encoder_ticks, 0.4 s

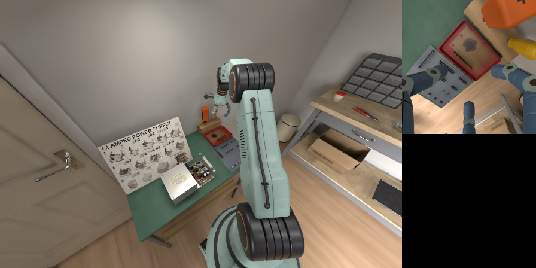R joints 31 43 69 3 64 43, 534 -320 226, 2 1 -100, 25 -97 0, 68, tips 0 -42 147, 36 21 147, -36 21 146. Torso joints 317. Base. Camera 34 165 769, 56 -39 -73, -57 -82 0
2404,2540,2829,2087,2774,2536,68,0,-42,147,36,21,147,-36,21,146,317,0,0,2048

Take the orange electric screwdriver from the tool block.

2382,2572,2719,2080,2857,2244,68,0,-42,147,37,21,146,-37,21,146,317,0,0,2048
